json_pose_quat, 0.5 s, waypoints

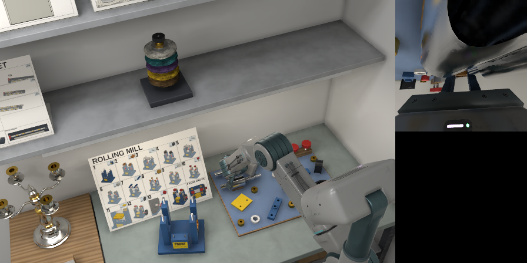R 712 4 36, 45 -62 -64, 81 59 0, 28. Base. Camera -442 552 1417, 71 -20 -68, -33 -94 -6
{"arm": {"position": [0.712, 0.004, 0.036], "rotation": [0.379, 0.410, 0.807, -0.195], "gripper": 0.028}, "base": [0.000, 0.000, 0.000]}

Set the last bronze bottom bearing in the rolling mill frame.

{"arm": {"position": [0.711, 0.007, 0.063], "rotation": [0.377, 0.405, 0.810, -0.194], "gripper": 0.000}}
